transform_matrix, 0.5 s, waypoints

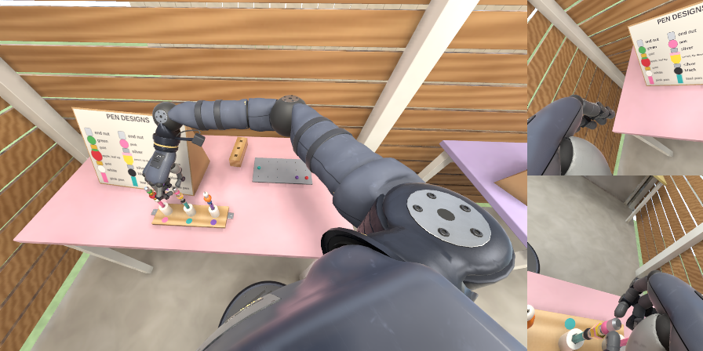R 517 17 160, 0 0 -100, -52 85 0, 8, tips 17 30 106, 18 64 108, 6 43 74, -10 40 66, -21 40 59. L 445 354 442, 0 0 -100, -100 0 0, 96, tips 15 12 123, 21 -106 124, 4 -106 125, -13 -107 122, -28 -104 102. Base. Head -34 52. Camera 113 -42 620, 51 -35 -79, -56 -83 0
right matrix: -0.852 -0.523 0.000 0.517 -0.523 0.852 0.000 0.017 0.000 0.000 -1.000 0.160; gripper: 0.008; thumb: 0.017 0.030 0.106; index: 0.018 0.064 0.108; middle: 0.006 0.043 0.074; ring: -0.010 0.040 0.066; little: -0.021 0.040 0.059
left matrix: 0.001 -1.000 -0.001 0.445 -1.000 -0.001 -0.001 0.354 0.001 0.001 -1.000 0.442; gripper: 0.096; thumb: 0.015 0.012 0.123; index: 0.021 -0.106 0.124; middle: 0.004 -0.106 0.125; ring: -0.013 -0.107 0.122; little: -0.028 -0.104 0.102
base: 0.000 0.000 0.000
head: -0.595 0.904

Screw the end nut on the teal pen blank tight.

right matrix: -0.085 -0.996 -0.005 0.514 -0.996 0.085 0.000 0.020 0.001 0.004 -1.000 0.160; gripper: 0.009; thumb: 0.017 0.030 0.107; index: 0.018 0.063 0.108; middle: 0.006 0.043 0.073
left matrix: 0.001 -1.000 -0.001 0.445 -1.000 -0.001 -0.001 0.354 0.001 0.001 -1.000 0.441
